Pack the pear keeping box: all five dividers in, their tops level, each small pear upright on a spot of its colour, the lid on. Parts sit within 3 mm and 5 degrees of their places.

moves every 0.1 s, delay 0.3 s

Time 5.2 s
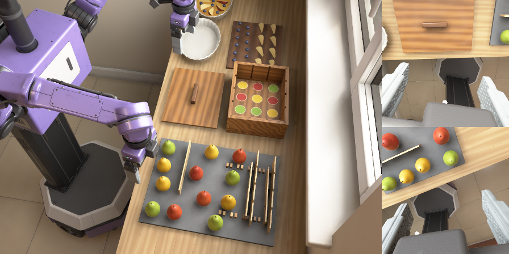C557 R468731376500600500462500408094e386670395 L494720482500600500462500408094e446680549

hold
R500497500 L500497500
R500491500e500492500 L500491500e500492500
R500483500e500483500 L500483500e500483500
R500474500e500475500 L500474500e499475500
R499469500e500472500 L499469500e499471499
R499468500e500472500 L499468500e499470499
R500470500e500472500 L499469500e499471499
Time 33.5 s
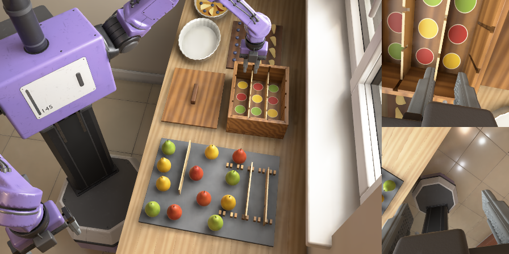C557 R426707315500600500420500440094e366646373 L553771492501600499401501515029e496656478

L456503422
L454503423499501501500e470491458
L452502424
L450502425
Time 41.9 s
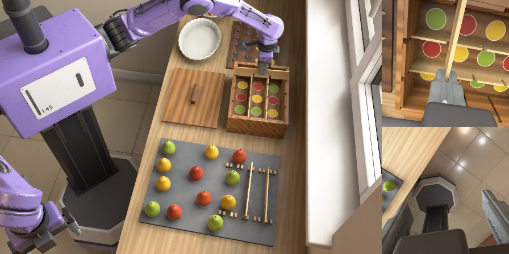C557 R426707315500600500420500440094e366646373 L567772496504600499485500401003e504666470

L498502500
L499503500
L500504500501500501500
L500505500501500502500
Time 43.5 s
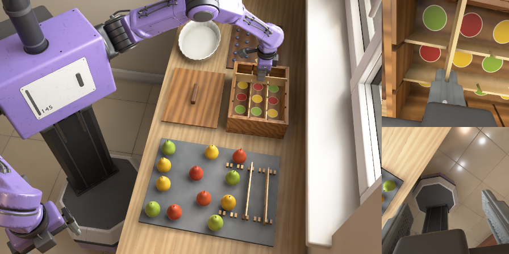C557 R426707315500600500420500440094e366646373 L567784496500600500484500401003e509673471

L499517500
L499512501
hold
L501502500
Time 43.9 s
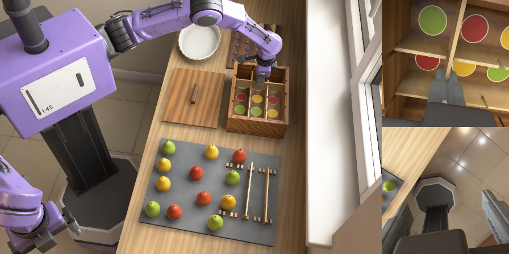C557 R426707315500600500420500440094e366646373 L566790496500600500484500401003e511676472

L500501500
hold
hold
L500501500500500500526
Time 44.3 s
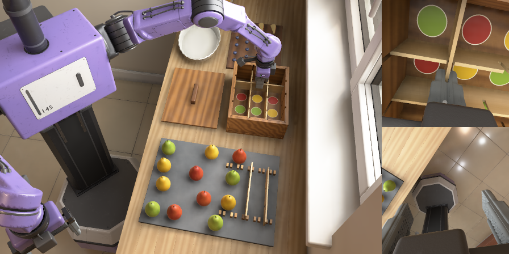C557 R426707315500600500420500440094e366646373 L566792496500600500484500401003e512678472

hold
hold
hold
L500491500
L500477500
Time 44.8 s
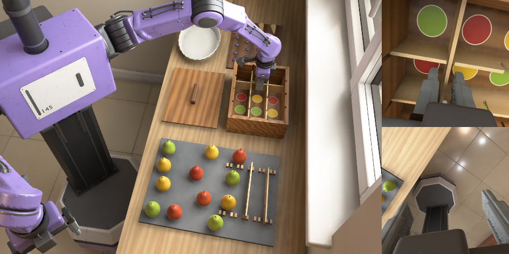C557 R426707315500600500420500440094e366646373 L566793496500600500484500401029e512678472

L500460498
L499447495
L499447485500495500500
L498459471500488501500
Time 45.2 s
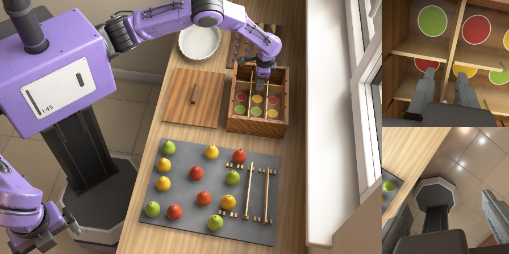C557 R426707315500600500420500440094e366646373 L567790496500600500484500401029e511677472

L499476455500480501500e485490465
L499489442500472501500e487499457
L499497431500467500500
L498500425500465500500
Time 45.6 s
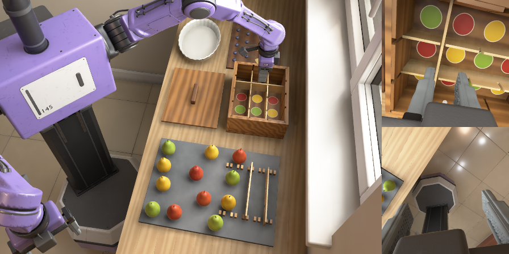C557 R426707315500600500420500440094e366646373 L566773490500600500492500400029e503666465

L497501422500464500500
L496501420499464500500
L497502420499463500500
L497502419499464500500
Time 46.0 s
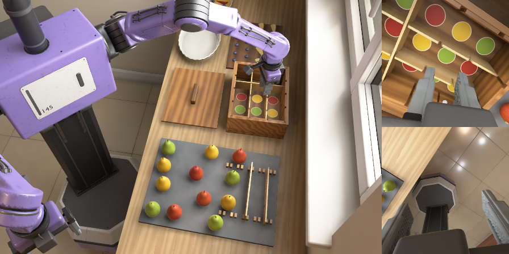C557 R426707315500600500420500440094e366646373 L566771468500600501529501404029e499668449

L498502420500463500500e484522464
L497502422500463500500e486524467
L497503429499463500500e489524473
L497503440499464500500
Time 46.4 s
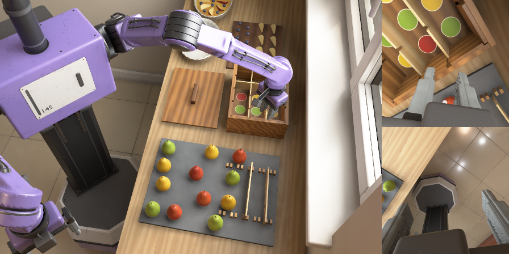C557 R426707315500600500420500440094e366646373 L566772444500600500561500421029e495672439

L498506445499467500500
L498512440500472500500
L498517439500478500500
L498519447500484499500
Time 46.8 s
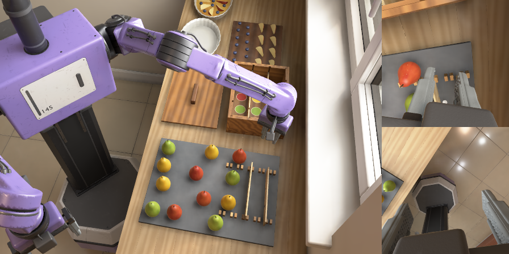C557 R426707314500600500420500440094e366646373 L565773418500600501590501457029e490681428

L499516464499489499500
hold
L500504494499497500500
hold
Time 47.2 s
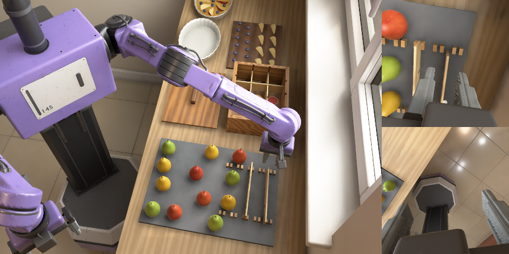C557 R426707315500600500420500440094e366646373 L564777401499600501598501479029e491690426

hold
hold
L500508500500500500487
L500516500
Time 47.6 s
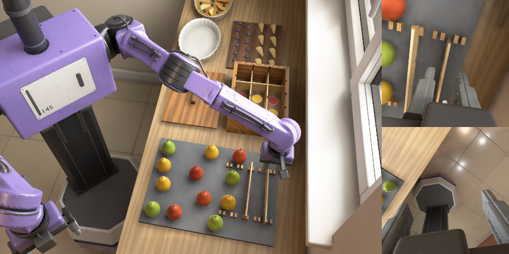C557 R426707315500600500420500440094e366646373 L564780396500600500599500484029e492694425

L500524500
L500526500
L500525500
L500524500500501499500
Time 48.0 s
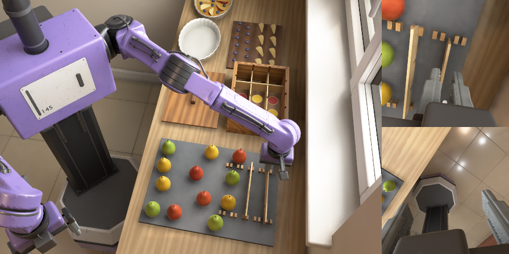C557 R426707314500600500420500440094e366646373 L564783396500600500599500484016e493696425

L500521500
L500519500
L500513500
hold
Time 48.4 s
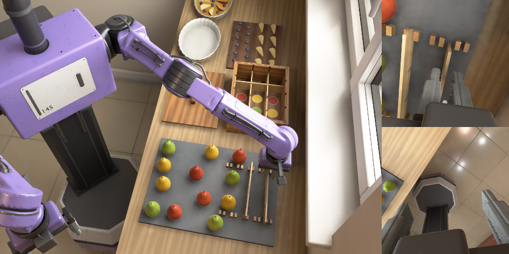C557 R426707315500600500420500440094e366646373 L564791396500600500599500484016e494701426

hold
hold
hold
L500499500500500500484
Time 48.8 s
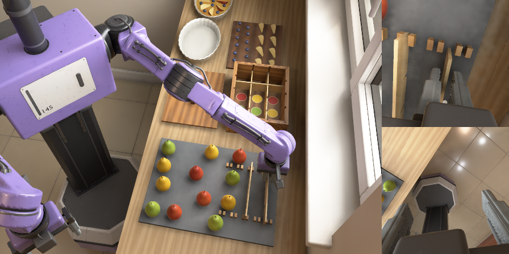C557 R426707315500600500420500440094e366646373 L564795396500600500599500484016e495704426

hold
L500500500
hold
L499496500
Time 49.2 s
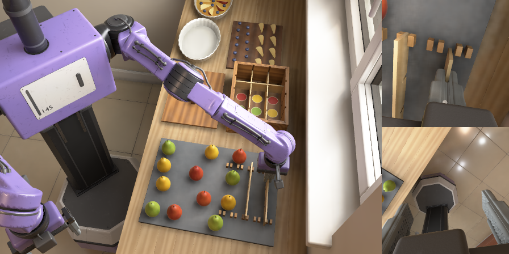C557 R426707315500600500420500440094e366646373 L564795396500600500599500484003e495704426

L499490500
L500478500e495486497
L500464500e493477497
L500450500e491469498
L499438500e490462500
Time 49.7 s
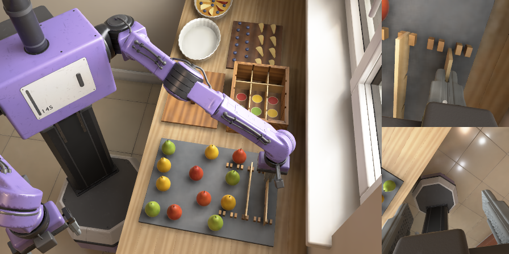C557 R426707315500600500420500440094e366646373 L564792396501600500599500484003e494702425

L500439506500501501500e492464503
L502448516500504501500
L505464529500511501500
L508479538500520500500
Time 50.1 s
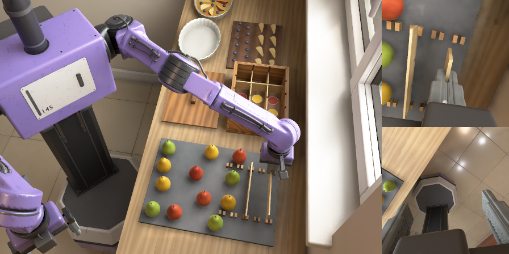C557 R426707315500600500420500440094e366646373 L564774396501600500599499483003e491690425

L509490546500528500500
L510496552500532500500
L510499557500533500500
L511500560501534500500
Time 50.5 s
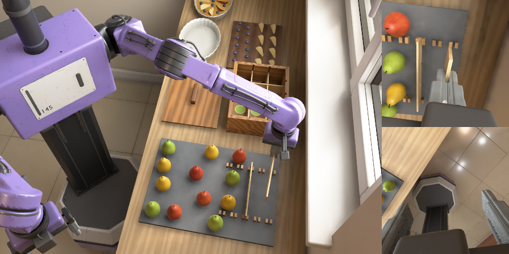C557 R426707315500600500420500440094e366646373 L566765407500600500594500465003e490681428

L511501561501534500500e512488521
L511501561501534500500e513490522
L511501561500534500500e514491525
L511501561500534500500
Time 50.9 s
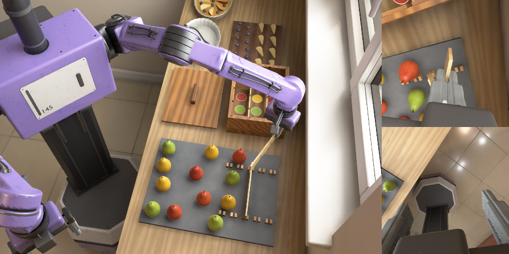C557 R426707315500600500420500440094e366646373 L570765424500600500577500436003e493677434

L510502559500534500500
L510501553500534500500
L508502547501534500500
L508503542501533500500
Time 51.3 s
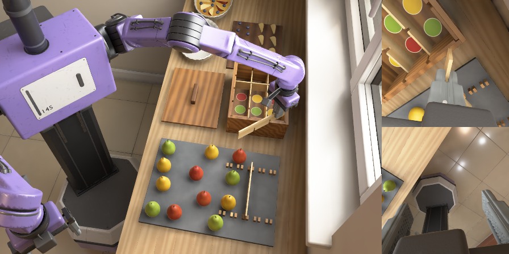C557 R426707315500600500420500440094e366646373 L573765444500600500547500412003e497673442

L508506543501529500500
L509509549500524500500
L509511549500519500500
L508511542500514500500
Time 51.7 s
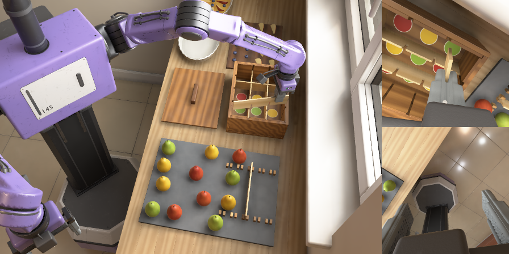C557 R426707315500600500420500440094e366646373 L577766462500600500506500400003e503671454

L505509528500510500500
hold
hold
hold
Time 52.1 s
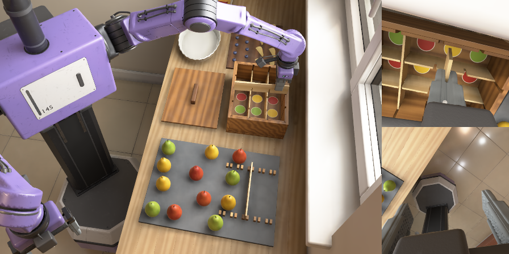C557 R426707315500600500420500440094e366646373 L579770476500600500487500401003e507674463

hold
hold
L501501501500500497500e498498496
L501501501499501495500e497496495
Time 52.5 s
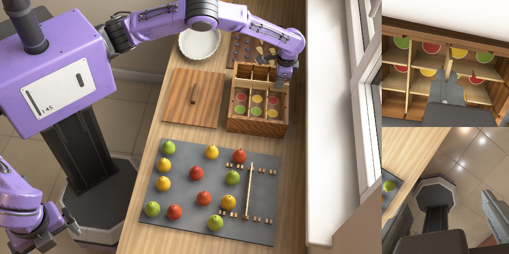C557 R426707314500600500420500440094e366646373 L579770477500600500485500401003e508674464

L501502500
L500503500
L500504500
L500505501
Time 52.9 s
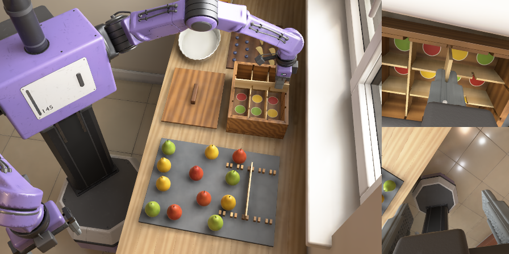C557 R426707315500600500420500440094e366646373 L580771478504600499484500401003e507673463

L499504501
L497503501
L497502500
L498502500
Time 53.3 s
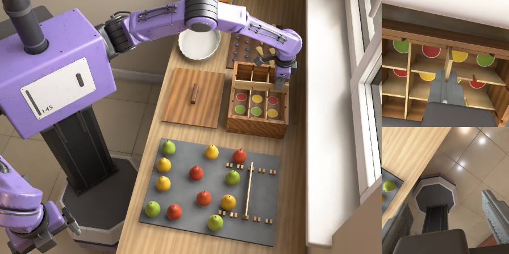C557 R426707315500600500420500440094e366646373 L580772478504600499484500401003e507674463

L499503500
L500505500501500501500
L501507500501500502500
L501507500501500503500
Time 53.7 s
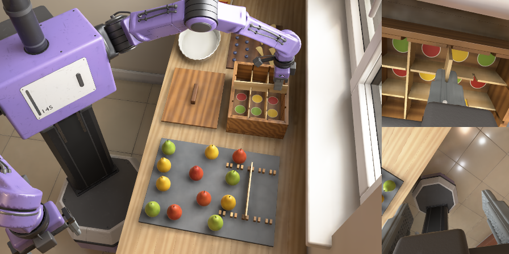C557 R426707315500600500420500440094e366646373 L579773478504600499484500401003e507674462

L501505500
hold
hold
hold
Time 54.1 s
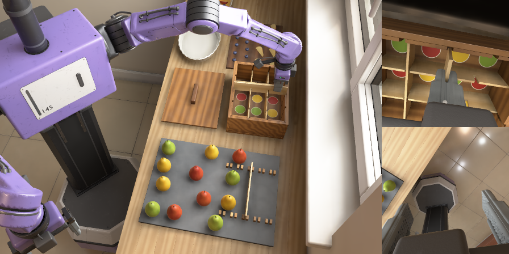C557 R426707315500600500420500440094e366646373 L579775478501600500484500401003e509676462

L500511500
L500521500500500501500
L501529500
L501530500
L501527500
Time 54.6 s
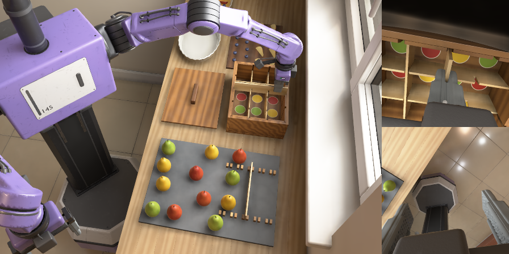C557 R426707315500600500420500440094e366646373 L579777478501600500484500401003e510678463

L500523500
L499519500
L499517500
L500512500
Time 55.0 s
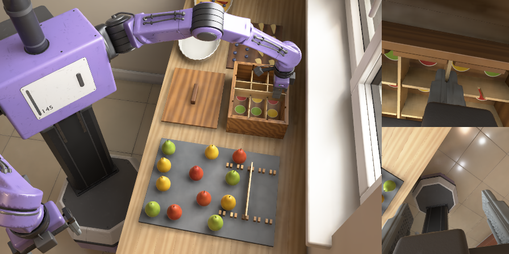C557 R426707315500600500420500440094e366646373 L580787478500600500484500401003e512684463

hold
hold
hold
hold
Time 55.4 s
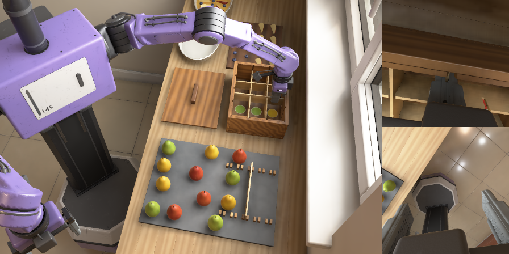C557 R426707315500600500420500440094e366646373 L580792478500600500484500401003e513687464

hold
L500501500500500500526
hold
hold
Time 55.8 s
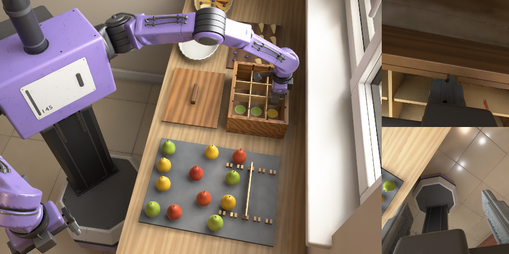C557 R426707315500600500420500440094e366646373 L580792478500600500484500401003e513687464

hold
L500492500
L500478500
L499461498
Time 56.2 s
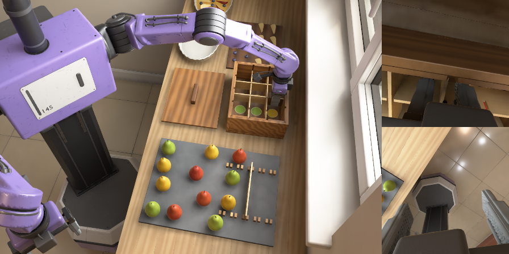C557 R426707315500600500420500440094e366646373 L580793478500600500484500401029e513688464

L498447496
L494447487500496500500
L490458474500489500500e481473479
L485475460500481501500
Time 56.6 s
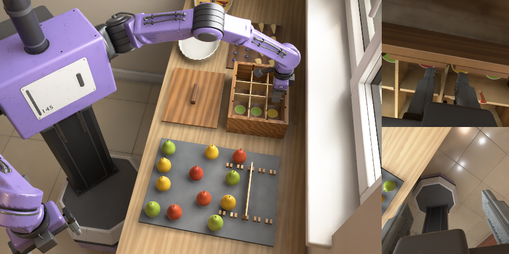C557 R426707315500600500420500440094e366646373 L580783477500600500484500401029e511680463

L481488447500473501500
L478496438500468501500
L476499431500465500500
L474501428500465500500
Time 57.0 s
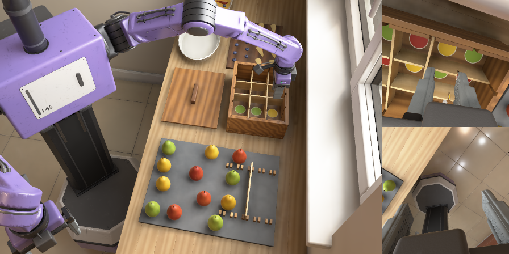C557 R426707315500600500420500440094e366646373 L575771466500600500502500400029e504673455

L473501427500464500500
L472502426500464501500e471507459
L473502426500464500500e471510461
L474502426499464500500e472512465
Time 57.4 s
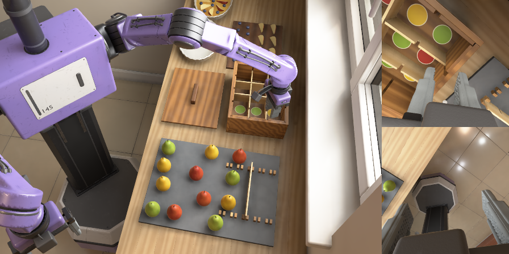C557 R426707315500600500420500440094e366646373 L567771443501600500541500409029e496672441

L474502429499464500500e473512469
L476502436499464500500
L479503446499464500500
L481506449499467500500
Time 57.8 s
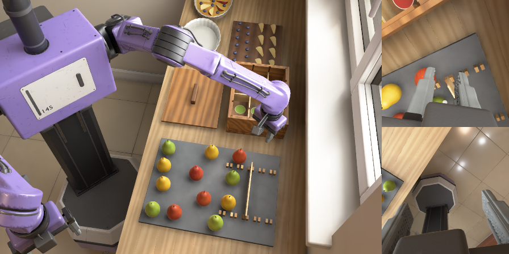C557 R426707314500600500420500440094e366646373 L560772421501600501571500430029e488675431

L480512444500473500500
L480516442500479500500
L482519451500484501500
L488516467499489500500
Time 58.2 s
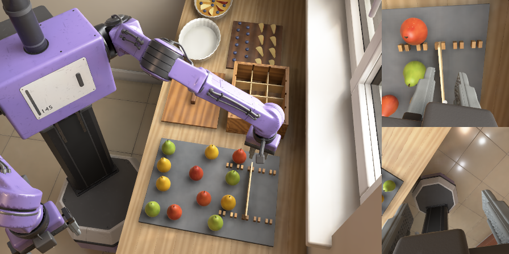C557 R426707315500600500420500440094e366646373 L552774400501600500594500466029e481680421

L494510483499494500500
hold
hold
hold
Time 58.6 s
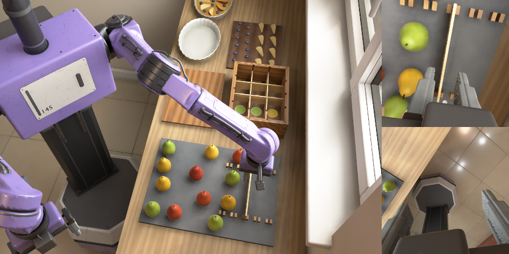C557 R426707314500600500420500440094e366646373 L547779386500600501598500481029e479687418

hold
L500508500500500500487
L500517500
L500524501e502516497
